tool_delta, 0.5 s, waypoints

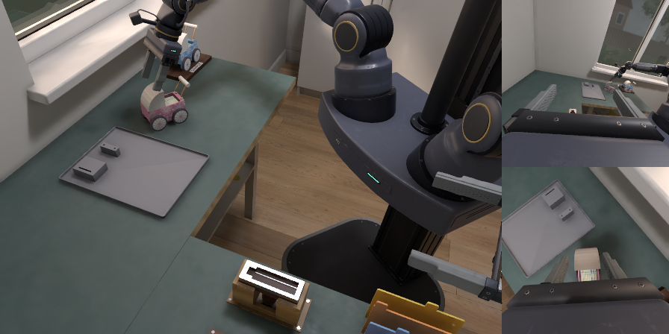R -248 581 941, -37 89 -26, -56 0 83, 65. L 223 365 303, -87 7 48, 47 -15 87, 110. Camera 724, 2 69 73, 100 -3 0

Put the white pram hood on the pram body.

R491469426500500500500 L500500500
